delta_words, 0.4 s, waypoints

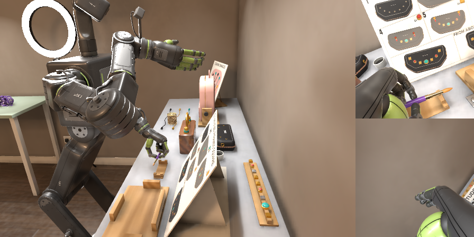R 33 68 853, 63 1 78, 71 38 -59, 96, tips 15 -12 123, 21 106 124, 4 106 125, -13 107 122, -28 104 102. L -108 520 907, 3 94 -34, -99 7 11, 0, tips 17 -35 106, 19 -55 108, 7 -44 64, -10 -42 58, -22 -41 52. Base. Camera 577, -2 35 94, 100 5 0

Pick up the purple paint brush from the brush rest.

R right 0 L right 26 up 41 near 13 cw 6 tipright 6t501494497i500506497m500499499r499499499l500499499
